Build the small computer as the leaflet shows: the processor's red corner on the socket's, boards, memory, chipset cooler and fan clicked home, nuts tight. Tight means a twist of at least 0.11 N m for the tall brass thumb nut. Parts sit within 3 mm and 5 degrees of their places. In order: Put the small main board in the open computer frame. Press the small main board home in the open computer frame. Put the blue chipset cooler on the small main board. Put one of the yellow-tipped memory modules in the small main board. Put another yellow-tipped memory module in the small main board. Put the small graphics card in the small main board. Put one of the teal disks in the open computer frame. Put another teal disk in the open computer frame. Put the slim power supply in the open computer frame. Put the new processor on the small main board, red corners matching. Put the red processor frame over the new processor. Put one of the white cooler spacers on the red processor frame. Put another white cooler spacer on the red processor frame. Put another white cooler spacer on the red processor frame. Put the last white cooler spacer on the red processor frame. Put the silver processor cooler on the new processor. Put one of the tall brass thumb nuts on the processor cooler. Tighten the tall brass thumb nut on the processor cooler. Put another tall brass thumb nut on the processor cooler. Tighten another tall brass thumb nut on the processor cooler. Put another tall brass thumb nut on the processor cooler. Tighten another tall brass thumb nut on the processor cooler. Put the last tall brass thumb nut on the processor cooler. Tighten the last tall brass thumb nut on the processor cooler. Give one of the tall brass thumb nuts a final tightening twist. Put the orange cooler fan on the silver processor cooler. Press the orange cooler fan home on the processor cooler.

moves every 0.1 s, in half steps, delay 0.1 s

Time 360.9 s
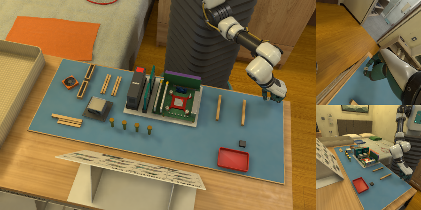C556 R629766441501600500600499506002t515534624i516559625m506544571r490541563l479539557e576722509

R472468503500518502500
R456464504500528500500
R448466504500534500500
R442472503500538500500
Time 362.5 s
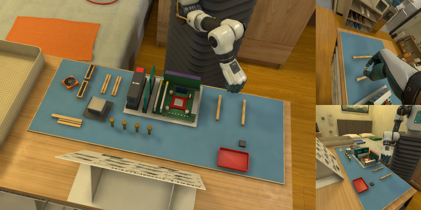C556 R585751441499600500558500419002t515534624i516559625m506544571r490541563l479539557e546733528

R444492500500538500500
R444494500500538502500
R444494502500538502500
R444494502500538502500
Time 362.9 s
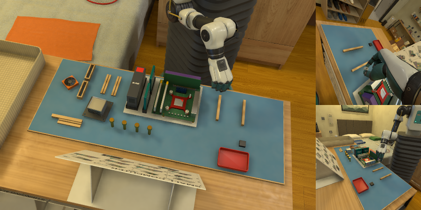C556 R573750441499600500534500406002t515534624i516559625m506544571r490541563l479539557e537733530

R444498502500538502500
R444500500500538502500
R444502500500538502500
R444504500500538500500
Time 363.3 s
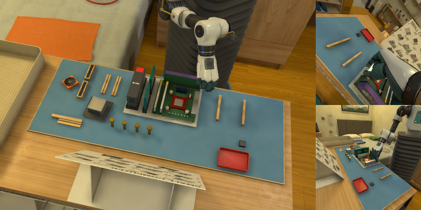C556 R561750441499600500508500400002t515534624i516559625m506544571r490541563l479539557e529732532

R444512502500538500500
R450520502500534502500
R458528502500528502500
R476526501500518502500
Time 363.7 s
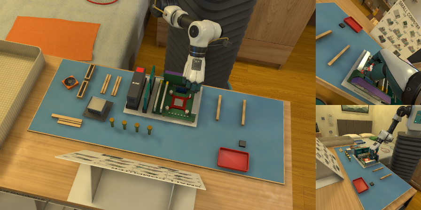C556 R549755441499600501482501402002t515534624i516559625m506544571r490541563l479539557e521730533

R492516500
R502506500500502500500
R502500500
hold
